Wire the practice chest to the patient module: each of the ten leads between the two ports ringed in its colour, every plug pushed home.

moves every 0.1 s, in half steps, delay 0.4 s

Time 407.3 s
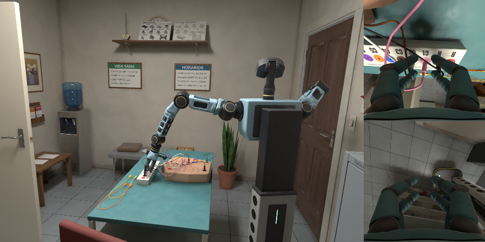C512 R699630682510599500512498401024t518480631i519520631m481520631r481480631e733522644 L451658616471595510488507401024t519520631i519480631m481477631r481522631e504540596

Lm500507498
Lm500510497
Lm500514495
Lm500515494
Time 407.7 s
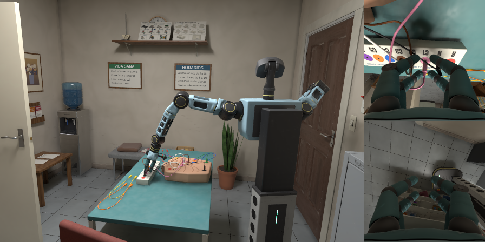C512 R699630682510599500513498401024t518480631i519520631m481520631r481480631e733522644 L451658616471595510488507401018t519517631i519483631m481491629r481513630e504540596

Lm500516492
Lm500516491
Lm500514491
hold
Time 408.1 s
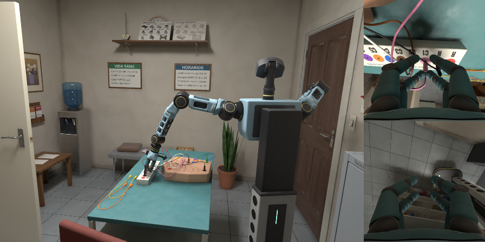C512 R699630682510599500513498401024t518480631i519520631m481520631r481480631e733522644 L451658616471595510488507401018t519517631i519483631m481495629r481512631e504540596

hold
L502498496
L504500495
L502504493
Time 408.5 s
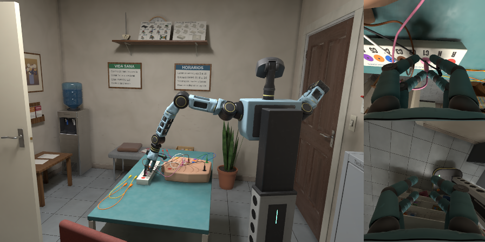C512 R699630682510599500512498401024t518480631i519520631m481520631r481480631e733522644 L451658616471595510488507401018t519517631i519483631m481498629r481515631e504540596

L501510494
L498516494
L498520494
L498524494m500497501
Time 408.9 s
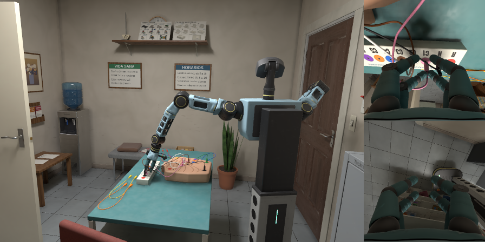C512 R699630682510599500512498401024t518480631i519520631m481520631r481480631e733521644 L451658616471595510488507401018t519517631i519483631m481499628r481515631e504540596

L495528494m500495501
L495528494m500494502
Lm500496503
Lm500500503
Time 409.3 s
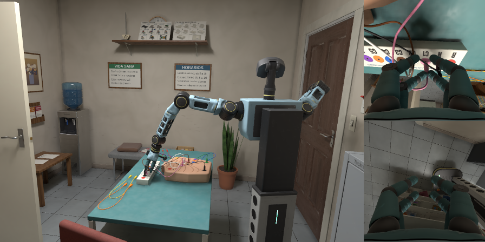C512 R700631682510600500512498401024t518480631i519520631m481520631r481480631e733521644 L451659616470595510487507401018t519517631i519483631m481499627r481514631e504541596

Lm500506501
hold
hold
hold
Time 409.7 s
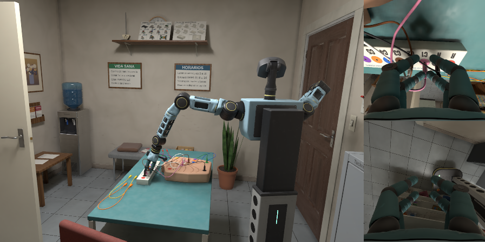C512 R700631682510600500513498401024t518480631i519520631m481520631r481480631e733522645 L451660616468594510488506401018t519517631i519483631m481495627r481512629e504543597

L496528498
L497532500
L497534500
Lm500500501
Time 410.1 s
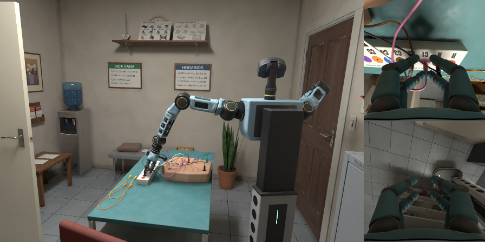C512 R700631682510600500513498401024t518480631i519520631m481520631r481480631e733522645 L451660616468594510487506401018t519517631i519483631m481497627r481513630e504543597

Lm500499502
Lm500499503
Lm500501503
Lm500504502
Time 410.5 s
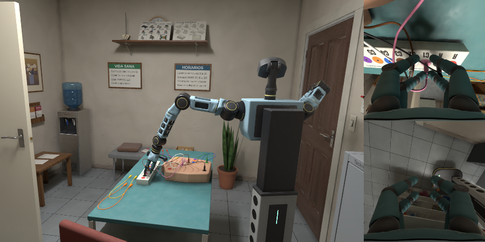C512 R700631682510600500512498401024t518480631i519520631m481520631r481480631e733521645 L452660617468594510487506401018t519517631i519483631m481498626r481515631e504543598

Lm500506501
hold
L496530495
L498532497
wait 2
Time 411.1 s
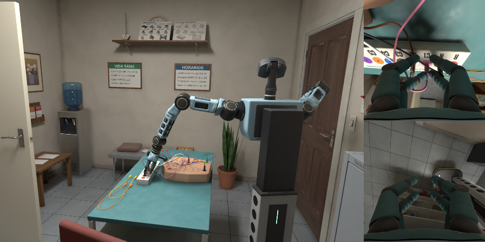C512 R700631682510600500512498401024t518480631i519520631m481520631r481480631e732521645 L452661617468594510487506401018t519517631i519483631m481499625r481517632e503544598

hold
hold
L497528492
hold
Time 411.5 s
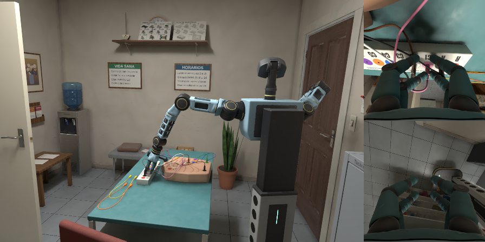C512 R700631682510600500512498401024t518480631i519520631m481520631r481480631e732521645 L452662618468594510487506401018t519517631i519483631m481500625r481518632e503544598

L498530491
L497528492
hold
L497528492
hold
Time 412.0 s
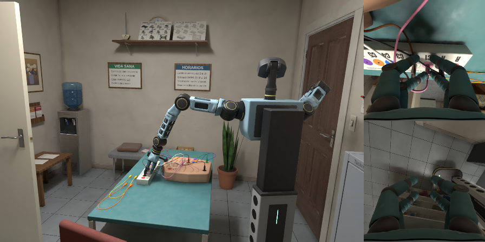C512 R700631682510600500513498401024t518480631i519520631m481520631r481480631e733521645 L452662618468594510487506401018t519517631i519483631m481500625r481518632e504544599

Lt500503500i500497500m500477506r500501499
Lm500473507
Lm500469507
Lm500477504r500503500
L500514497t500505503m500480503
L504500499t500507503i500499500m500481503r500506501
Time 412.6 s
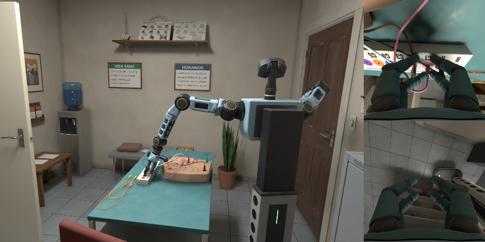C512 R700631682510600500513498401024t518480631i519520631m481520631r481480631e732521645 L452663617468594510487506401019t519518630i519483631m481495627r481518631e504545599

L510482500t500508503r500506501
L514452499500502500500t500508502m500485502r500506501
L518422497497506502500t500502500r500506501
L518392494486518505500t500498499m500493501
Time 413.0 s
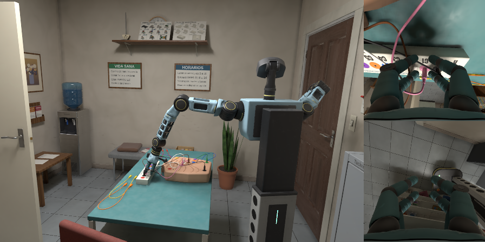C512 R700630682510600500513498401024t518480631i519520631m481520631r481480631e733522644 L452663617470595510488506401019t519515629i519481631m481480630r481517630e503545598

L520376493476530508500m500499500r500500501
L533372498464540509500m500507499r500498500
L548384504459546508500m500512499r500497500
L554418509462542506500t500499500m500512498
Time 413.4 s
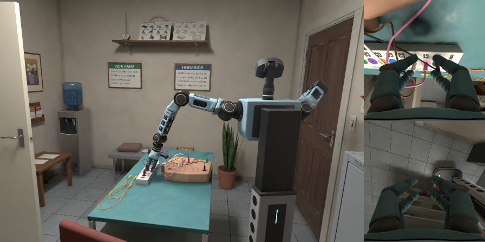C512 R699630682510599500512498401024t518480631i519520631m481520631r481480631e733522644 L454655617470595509485505401027t519523632i519480631m481468633r481522631e505537598

L553454511470532503500m500509499
L554482509477524500500e541478545
L552492509479522498500e520482507
L549492509480522500500e509482486
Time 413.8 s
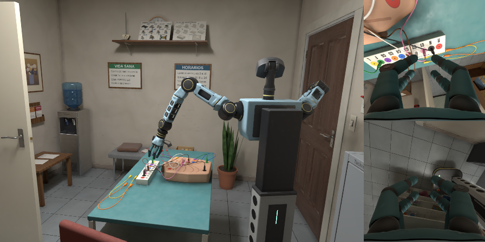C512 R699630682510599500512498401024t518480631i519520631m481520631r481480631e733521644 L460633617466594497462484409025t519521631i519480631m481473632r481521631e515518607

L564490515474528502500e506480478
L591488525463538500500e510482483
L611488532456546498500e504488485
L618488534455546496500e492500483
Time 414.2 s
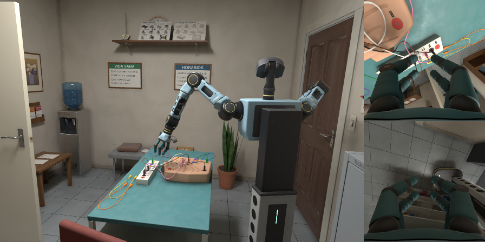C512 R699630682510599500513498401024t518480631i519520631m481520631r481480631e733521644 L470630619465593489448471420024t519520631i519480631m481480631r481520631e524512616

L610490530461540494500e480512483
L594492525468532494500e470522483
L576494518475522494500e468528487
L559496516484516495500e469530488
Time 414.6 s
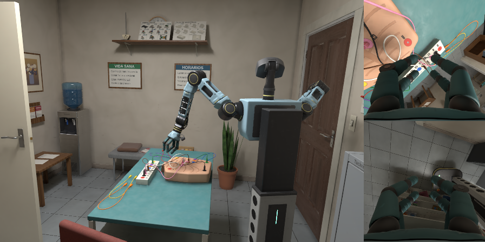C512 R699630682510599500512498401024t518480631i519520631m481520631r481480631e733522644 L486628623460589477432455442024t519520631i519480631m481480631r481520631e526508613

L542498509489510496500e475526494
L524500505e485516496
hold
hold
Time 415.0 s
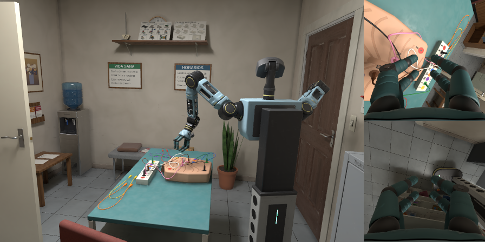C512 R699630682510599500513498401024t518480631i519520631m481520631r481480631e733521644 L502626627457585468422448465024t519520631i519480631m481480631r481520631e522511610

hold
hold
hold
L498500497
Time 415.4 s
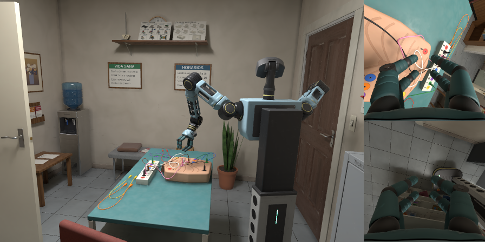C512 R699630682510599500512498401024t518480631i519520631m481520631r481480631e733521644 L506626629457584467420448470024t519520631i519480631m481480631r481520631e519514609

hold
hold
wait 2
B505498503
B513495507
